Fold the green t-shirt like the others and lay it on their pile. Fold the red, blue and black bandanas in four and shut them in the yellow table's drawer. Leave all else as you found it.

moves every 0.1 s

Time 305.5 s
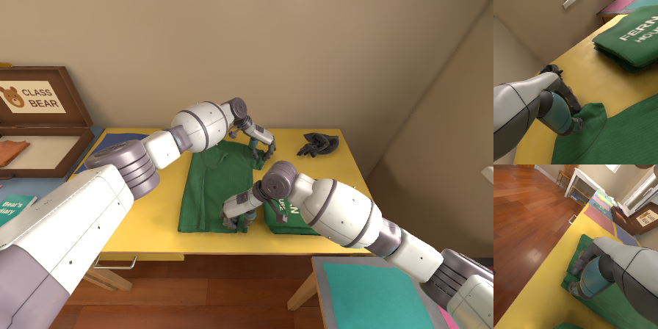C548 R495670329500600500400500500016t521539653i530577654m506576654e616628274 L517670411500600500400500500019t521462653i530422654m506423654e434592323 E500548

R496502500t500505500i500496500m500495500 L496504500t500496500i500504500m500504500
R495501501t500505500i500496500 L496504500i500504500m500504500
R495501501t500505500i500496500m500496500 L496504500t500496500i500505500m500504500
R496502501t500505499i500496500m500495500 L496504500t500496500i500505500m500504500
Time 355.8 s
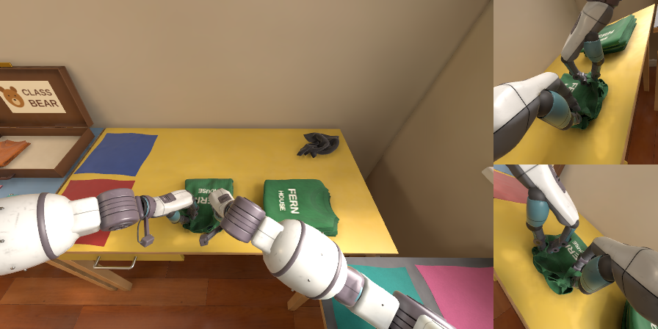C548 R480666334496600509458490590000t521551652i532570655m506572653e593648257 L451667333506600507434509425000t521451653i528430654m506430654e340575251 E500548

R501488500497499498500 L499487500498500502500
R501487501497499499500m500493497 L499487500498500502500
R501490500497500499500 L499490500498500502500
R501493501 L500494500
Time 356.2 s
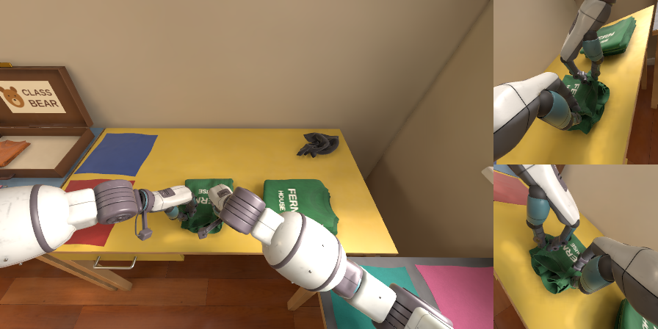C548 R481662334498600505457494590000t521552652i532570655m506572653e592647261 L451662333504600504434506425000t521451653i528430654m506430654e339572252 E500548

L500498500499500501500
R500499500
hold
L500500500
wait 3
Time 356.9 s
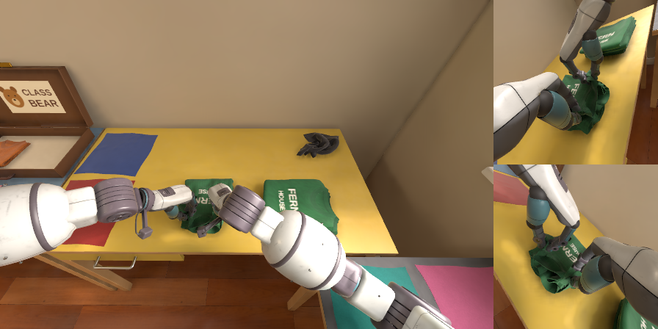C548 R481661334498600505457495590000t521552652i532570655m506572653e591647261 L451661333503600504434505425000t521451653i528430654m506430654e339572253 E500548

R500505500 L500505503500498500500
R501509500 L499509505501495499500
R501512500 L499512507501494499500
R502511500 L499511507501494499500
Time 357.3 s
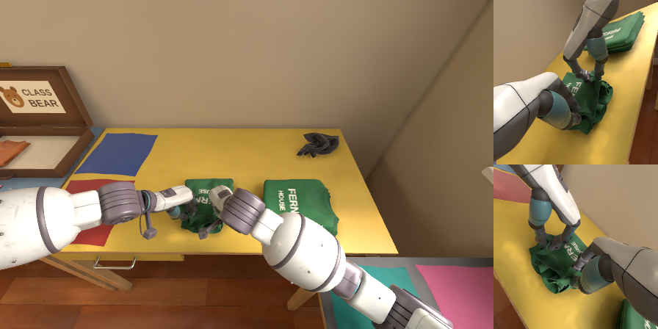C548 R481664334498600505457495590000t521552652i532570655m506572653e592647260 L451665335504600505438506422000t520451653i528430654m506430654e340574253 E500548

R501509500 L499509506501495500500
R501506500 L499506503501496500500
R500503500 L500503502
L500501501
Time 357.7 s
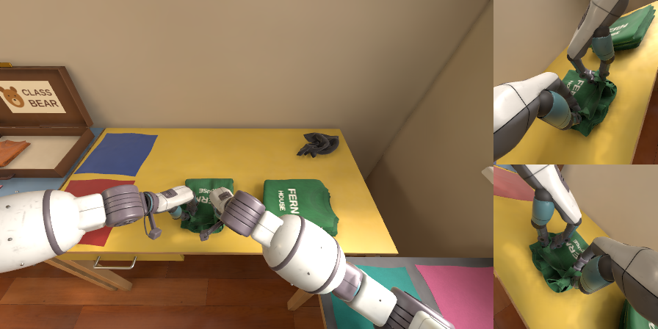C548 R481667334498600505457495590000t521552652i532570655m506572653e592648259 L451667337504600506442507419000t520451653i528430654m506430654e341577253 E500548

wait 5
Lt505471487i501518493m500508496
L499500500t503490495i502504498m500498499
L499500499500499500500t501514499i502486500m500485500
Lt500525501i501479501m500485500
